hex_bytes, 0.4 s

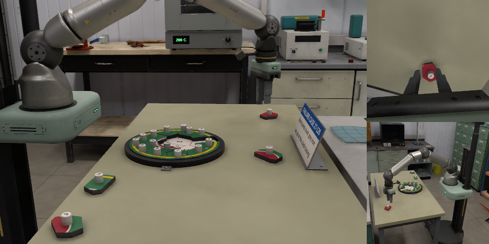R 255 286 1234, 0 100 0, -31 0 95, 32. Base. Camera 354, -1 28 96, 100 2 0

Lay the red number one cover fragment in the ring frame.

7048398C47FF801641B51800800800
